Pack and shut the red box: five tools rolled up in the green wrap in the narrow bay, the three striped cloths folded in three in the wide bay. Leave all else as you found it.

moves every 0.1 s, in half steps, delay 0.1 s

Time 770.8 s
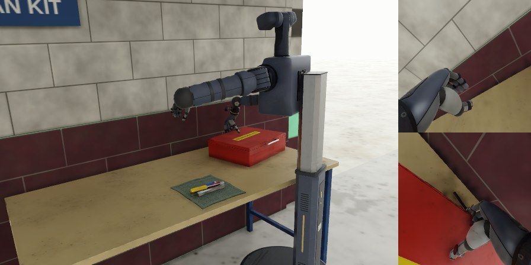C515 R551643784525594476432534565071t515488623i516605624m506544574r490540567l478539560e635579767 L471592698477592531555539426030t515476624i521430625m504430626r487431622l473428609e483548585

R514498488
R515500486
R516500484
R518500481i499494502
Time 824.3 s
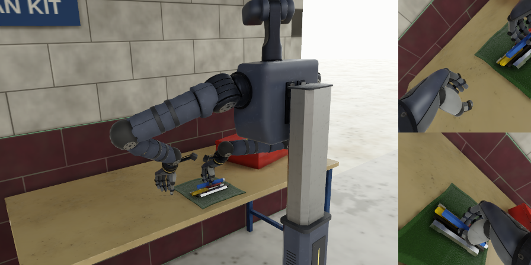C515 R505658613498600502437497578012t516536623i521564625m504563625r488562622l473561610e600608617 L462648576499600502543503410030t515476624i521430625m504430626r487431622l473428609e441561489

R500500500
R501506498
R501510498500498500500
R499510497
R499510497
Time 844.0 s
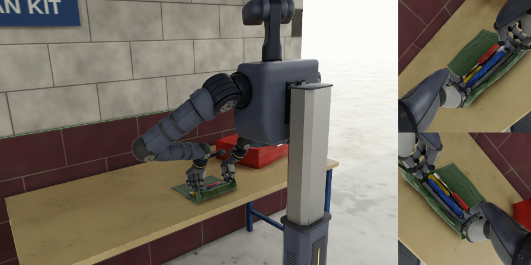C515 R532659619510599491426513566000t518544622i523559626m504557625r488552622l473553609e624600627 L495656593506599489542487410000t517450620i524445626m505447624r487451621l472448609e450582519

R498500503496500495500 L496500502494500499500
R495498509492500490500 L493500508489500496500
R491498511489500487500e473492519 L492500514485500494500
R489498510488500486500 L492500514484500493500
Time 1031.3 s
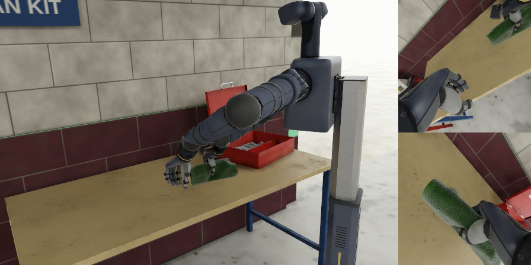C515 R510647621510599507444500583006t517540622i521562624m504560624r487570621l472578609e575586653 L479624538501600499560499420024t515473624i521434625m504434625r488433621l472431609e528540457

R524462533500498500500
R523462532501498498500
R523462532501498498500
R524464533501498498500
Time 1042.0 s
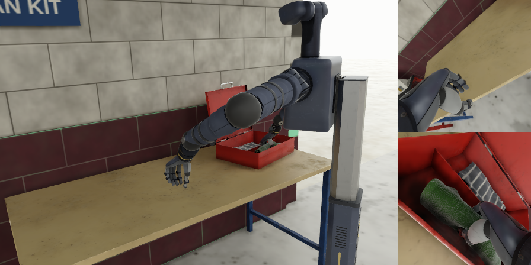C515 R603662731521598495420520557005t518540622i521561624m504560624r487569621l472578609e660549698 L479624538501600499560499420024t515473624i521434625m504434625r488433621l472431609e528539457

R500502500497502501500t499506498i500495499m501500500r500498500l500497500
R500502500t498495501i500501501m500504501l500494500
R500500500t497487502i500505501m500507501l500493500
R502500501497502501500t497487502i500506501m500507501r500499500l500494500
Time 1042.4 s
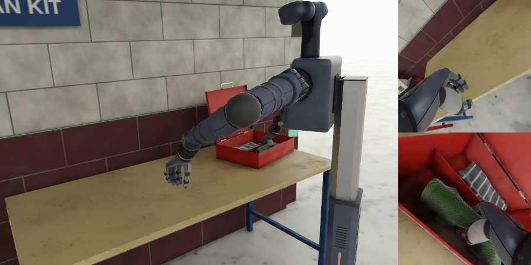C515 R603663731520598494420520557009t518538622i521562625m504561624r487569622l472575609e659550698 L479624538501600499560499420024t515473624i521434625m504434625r488433621l472431609e528539457

Rt498488501i500506500m500505500r500502500l501498500
R499500502t498491500i500505500m500504500r500503500l500502500
R499502502t499493500i500505500m500503500r500503500l500503500
R499502502497500501500t499494500i501506500m500504501r500504500l500505500
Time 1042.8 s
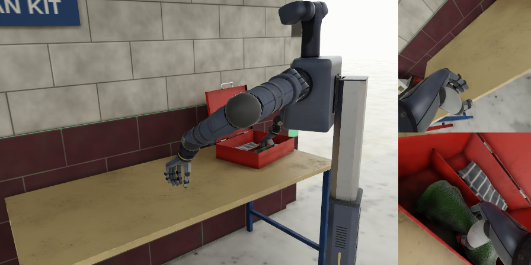C515 R603663731520598492421521557033t515521624i521571625m504569625r487570621l473571609e658550699 L479624538501600499560499420024t515473624i521434625m504434625r488433621l472431609e528539457

R502502501
R500502500497502501500t500497500i500502500m500504500r500504500l500504500
R500502500t501500500
R499502502t501500500i500501500m500504500r500504500l500503500
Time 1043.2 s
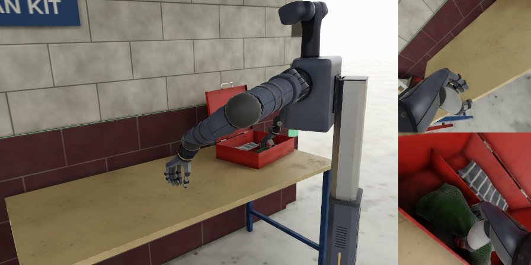C515 R603664732519598490421521558045t514515624i521576625m504573626r487574621l473577609e658550699 L479624538501600499560499420024t515473624i521434625m504434625r488433621l472431609e528539457

R499502502499500502500i500501500
R499502502t501498500i500503500m500504500r500504500l500504500
R499502502497502501500
R500502500
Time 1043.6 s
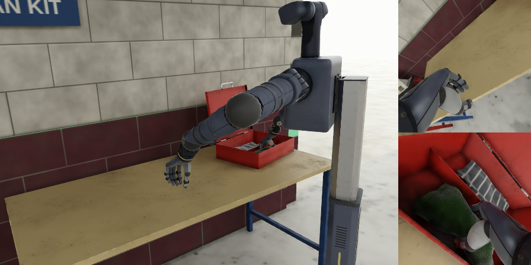C515 R602664732518598490421521558049t515514625i521578625m504578625r487578621l473580609e657551699 L479624538501600499560499420024t515473624i521434625m504434625r488433621l472431609e528539457

R500502500
Rt499501500
hold
hold
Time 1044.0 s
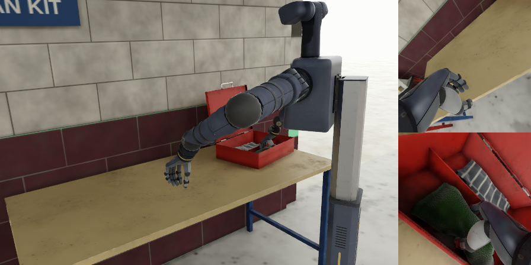C515 R602665732518598488422522558051t515513625i521580625m504580625r487580621l473582609e657551699 L479624538501600499560499420024t515473624i521434625m504434625r488433621l472431609e528539457

Rt500501500
hold
Rt500499500i500501500m500501500r500501500l500501500
Ri500502500m500502500r500502500l500502500
R500500500501502503500i500501500m500501500r500501500l500501500
R500498500502502504500t500497500i500503500m500503500r500503500l500503500
R499498502504502505500t500499500i500501500m500501500r500501500l500501500
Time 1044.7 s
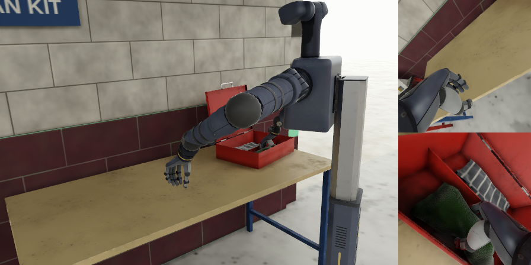C515 R602665732517598489422520559053t515513625i521581625m504581625r487581621l473584609e657551699 L479624538501600499560499420024t515473624i521434625m504434625r488433621l472431609e528539457

R499500502504502505500t500496500i500504500m500504500r500504500l500503500
R500500500502502504500t500499500i500501500m500501500r500501500l500501500
R500498500501504505500t500496500i500504500m500504500r500505500l501501500
R500498500503504507500t500499500i500501500m500501500r500501500l500502500
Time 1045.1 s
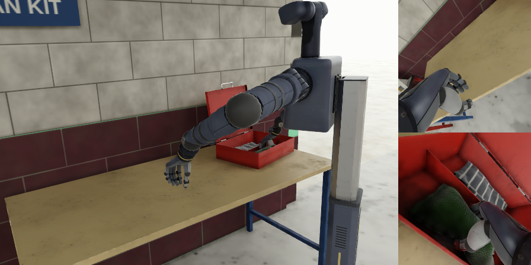C515 R602664732514599491422516561059t515510625i521584625m504584625r487585621l473587609e658551698 L479624538501600499560499420024t515473624i521434625m504434625r488433621l472431609e528539457

R499498502504502505500t500495500i500505500m500505500r500505500l500504499
R500500500502502504500t500499500i500501500m500501500r500501500l500501500
R500500500502504504500t500495500i500505500m500505500r500505500l500504499
R499498502504504505500t500499500i500501500m500501500r500501500l499503499
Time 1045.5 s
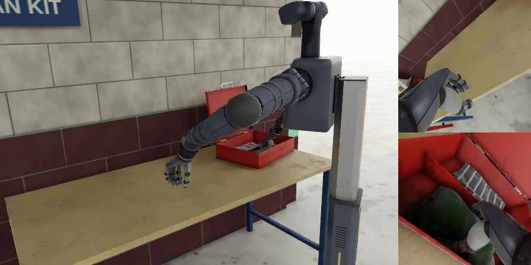C515 R602664733510599493423512563066t515506625i521588626m504588625r487588622l473589609e660551698 L479624538501600499560499420024t515473624i521434625m504434625r488433621l472431609e528539457

R499498502504502505500t500494500i500505500m500505500r500505500l499506498
R499498502502502504500t500498500i500501500m500503500r500501500l499502499
R499500502502502504500t500494500i500505500m500509500r500505500l500506498
R499500502504502505500m500509500
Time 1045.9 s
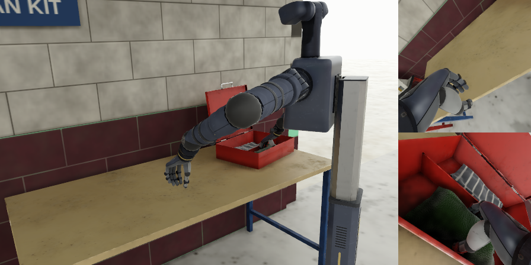C515 R602664733507600495424508565074t515502625i521592626m504590626r487592622l472593608e662552697 L479624538501600499560499420024t515473624i521434625m504434625r488433621l472431609e528539457

R499498502502502504500m500509499l500503499
hold
hold
Rt500503500i500499500m499501499r501496500l500496502
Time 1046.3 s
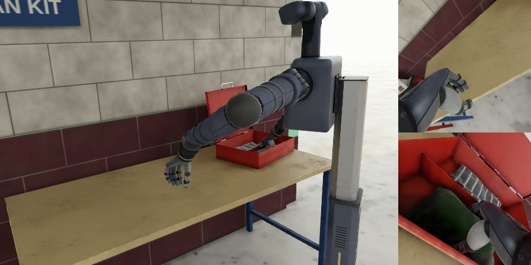C515 R602664733505600496425506565083t515498625i521595626m505596626r487596622l472597606e663553696 L479624538501600499560499420024t515473624i521434625m504434625r488433621l472431609e528539457

Rt500508501i500496501m499499500
Rr500496500
Ri500497500m500500499r500497500l500498501
Rt500500499i500500499m500501499
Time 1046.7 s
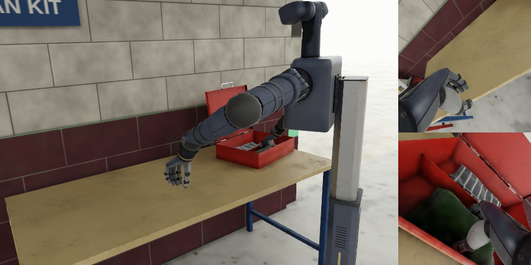C515 R602664733505600496425506565073t515504625i521592626m504593626r488591622l472593608e663553696 L479624538501600499560499420024t515473624i521434625m504434625r488433621l472431609e528539457

Rt500498499l500498501
Rt500499500i500500499m500501500r500498500l500498501
Ri500498500m499500500r500497500l500497501
Rt500501500r500497500
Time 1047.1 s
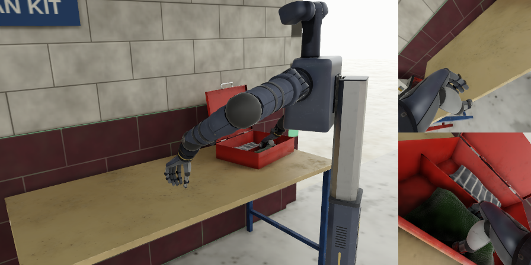C515 R602664733504600497425506565073t515503625i521591625m504592626r488589622l472591609e663553696 L479624538501600499560499420024t515473624i521434625m504434625r488433621l472431609e528539457

Rt500500499
hold
Rr500499500l500499500
Rm500501500l500501499
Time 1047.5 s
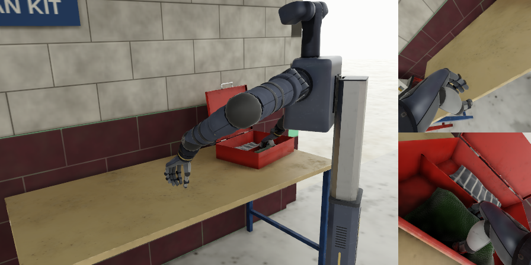C515 R601664733504600497424506565072t515503624i521590626m504591626r488587622l473589609e663553696 L479624538501600499560499420024t515473624i521434625m504434625r488433621l472431609e528539457

R500496500502500501500t500499500i500502500m500502499r500503500l500502499
R500492500503502502500t500496501i500505500m500504500r500508500l500506498
R501488498502502504500t500494500i500506500m500506500r500510500l500507498
R501484498504502505500m500506500l500506498
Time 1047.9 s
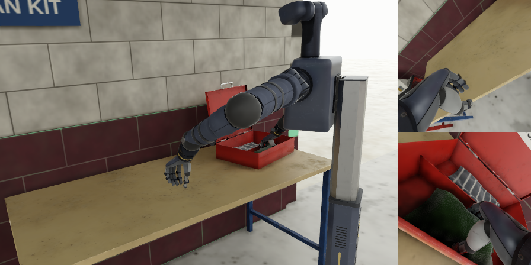C515 R601663733503600498425503566078t515500625i521593626m504593626r488592622l473593608e664553696 L479624538501600499560499420024t515473624i521434625m504434625r488433621l472431609e528539457

R502482497504500505500m500502500
R501482498504500505500
R500480500504502505500
R500480500504502505500
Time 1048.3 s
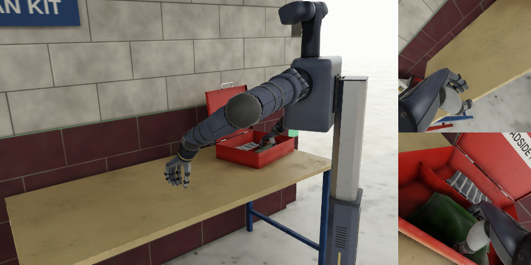C515 R601659733499600502425499566084t515497624i521596626m504596626r488597622l473597606e667551695 L479624538501600499560499420024t515473624i521434625m504434625r488433621l472431609e528539457

R499480502504500505500
R500480500502500504500
R500480500502502504500
R500480500
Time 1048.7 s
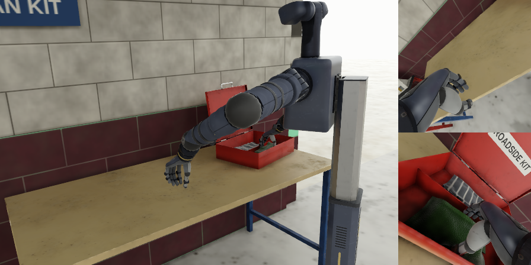C515 R601654733496600504426494567084t515497624i521596626m504596626r488597622l473597606e669548695 L479624538501600499560499420024t515473624i521434625m504434625r488433621l472431609e528539457

R500478500501500503500
R500478500501500503500
R500480500502502501500
R498480499502502501500
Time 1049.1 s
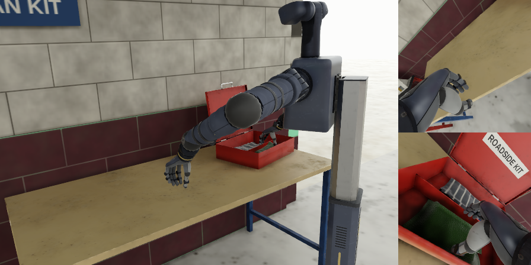C515 R601649733494600505427492567084t515497624i521596626m504596626r488597622l473597606e670543695 L479624538501600499560499420024t515473624i521434625m504434625r488433621l472431609e528539457

R500478500
R500478500502500501500
R500482500
R502486501501500503500
